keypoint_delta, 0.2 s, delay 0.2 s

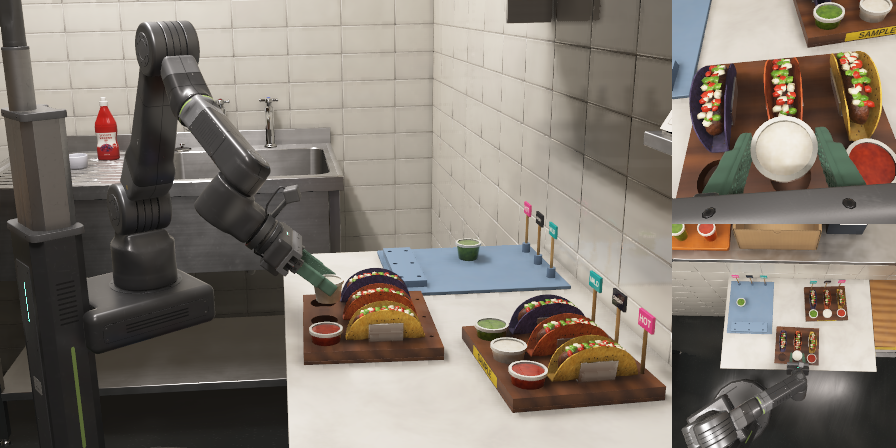R -24 468 1312, 77 64 4, 4 0 -100, 54. Base. Camera 561, -1 27 96, 100 2 0

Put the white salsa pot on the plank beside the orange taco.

R491532497500501495499501504 B500500500
